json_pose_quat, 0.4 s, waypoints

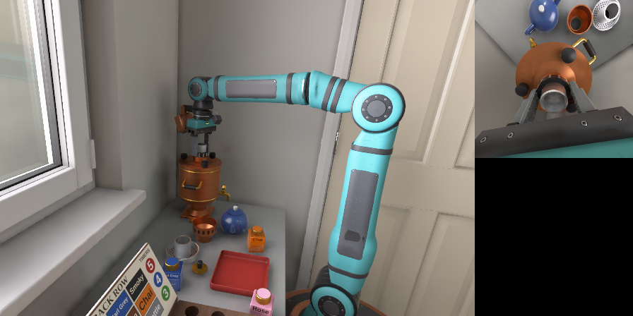R 609 64 259, 0 0 -100, -4 100 0, 57. Camera -66 806 558, 54 -79 -30, -81 -59 8
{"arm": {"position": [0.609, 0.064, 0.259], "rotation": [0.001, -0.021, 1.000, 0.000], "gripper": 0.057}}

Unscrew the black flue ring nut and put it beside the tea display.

{"arm": {"position": [0.609, 0.064, 0.258], "rotation": [0.000, -0.506, 0.862, 0.001], "gripper": 0.047}}
